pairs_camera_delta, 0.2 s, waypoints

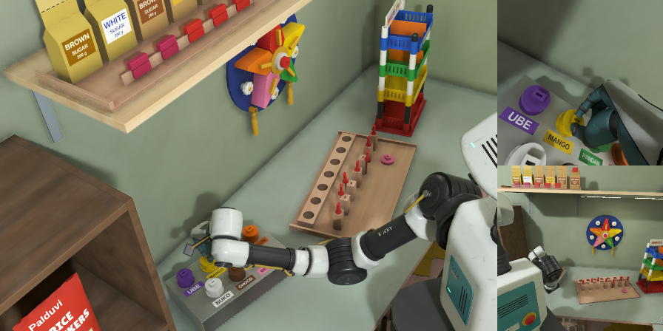R -111 244 1499, 10 75 65, -63 -46 62, 1, tips 15 36 123, 16 59 125, 6 45 63, -11 43 56, -22 42 51. Base. Camera 1250, -10 -76 -65

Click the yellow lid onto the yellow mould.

position x=+2 y=+10 z=+7 rotation rx=+0.0 ry=-0.2 rz=-0.1 grip=-1 thumb thumb_x=+1 thumb_y=+10 thumb_z=-4 index index_x=+2 index_y=-11 index_z=-4 middle middle_x=+0 middle_y=+0 middle_z=+0 ring ring_x=+0 ring_y=+0 ring_z=+0 little little_x=+1 little_y=-1 little_z=+1 | base forward=+0 left=+0 turn_left=+0.0
